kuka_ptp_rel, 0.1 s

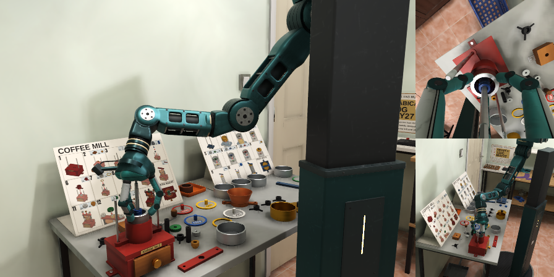R joints -86 32 65 34 -76 120, 56 516 145, 0 0 -100, 81 -59 0, 49, tips 0 -33 152, 28 16 152, -29 17 152. Torso joints 795. Base. Camera -766 576 481, 94 -29 -18, -30 -95 -2

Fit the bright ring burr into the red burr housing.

PTP_REL {A1 -0.02, A2 -0.08, A3 -0.01, A4 0.01, A5 0.08, A6 -0.04}
GRIP(34.6)
